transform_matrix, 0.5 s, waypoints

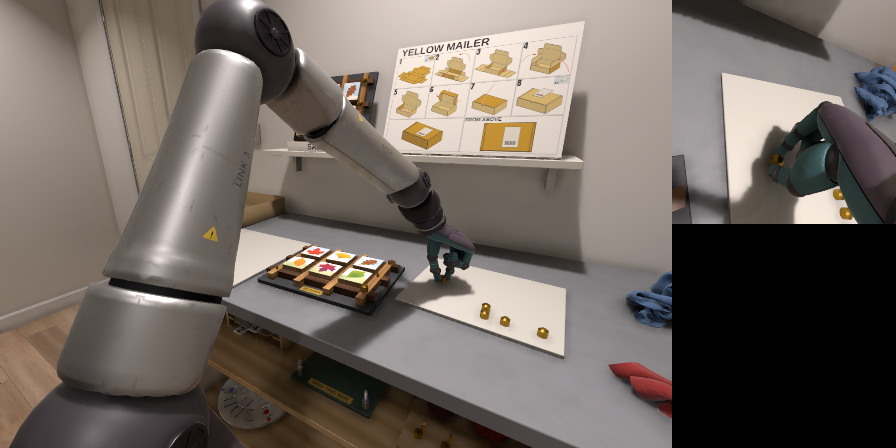R 653 4 847, 0 0 -100, 87 -50 0, 2, tips 15 33 124, 16 58 126, 7 43 70, -10 41 61, -21 40 55. Base. Camera 46 -220 1153, 71 64 -30, 67 -75 -1
matrix: 0.497 0.868 0.002 0.653 0.868 -0.497 0.000 0.004 0.001 0.002 -1.000 0.847; gripper: 0.002; thumb: 0.015 0.033 0.124; index: 0.016 0.058 0.126; middle: 0.007 0.043 0.070; ring: -0.010 0.041 0.061; little: -0.021 0.040 0.055
base: 0.000 0.000 0.000

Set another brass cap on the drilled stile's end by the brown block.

matrix: 0.304 0.953 0.002 0.644 0.953 -0.304 -0.002 0.038 -0.001 0.002 -1.000 0.895; gripper: 0.000; thumb: 0.017 0.046 0.121; index: 0.018 0.046 0.122; middle: 0.007 0.044 0.064; ring: -0.010 0.042 0.057; little: -0.021 0.041 0.052
